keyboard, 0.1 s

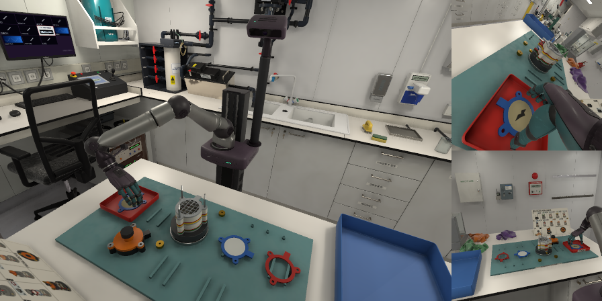R -357 615 700, 2 100 -1, 90 -2 -44, 96, tips 15 -9 124, 21 102 125, 4 105 126, -13 99 122, -27 94 107. Base. Camera 661, 3 47 88, 100 -6 0

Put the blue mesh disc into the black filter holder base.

> d1 r27 x1 ring 0 1 0
